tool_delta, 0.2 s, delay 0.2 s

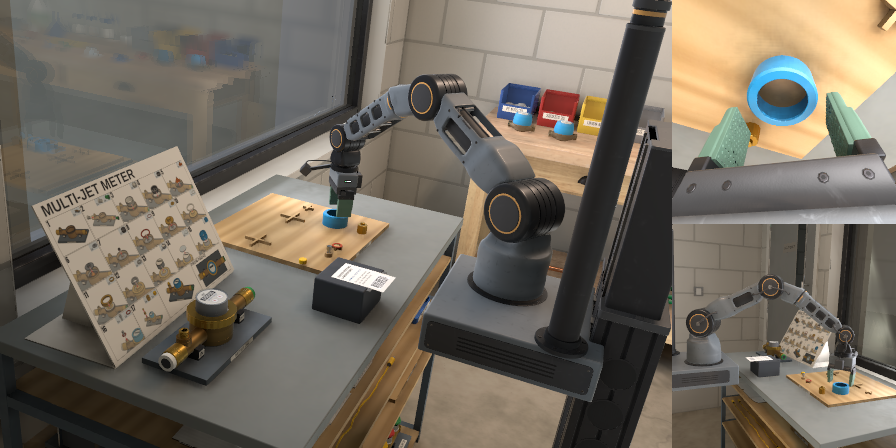R 73 630 1638, 0 100 0, -22 0 98, 77. Base. Camera 694, 4 38 92, 100 -10 0

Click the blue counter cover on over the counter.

R510500522500500501500 B500500500
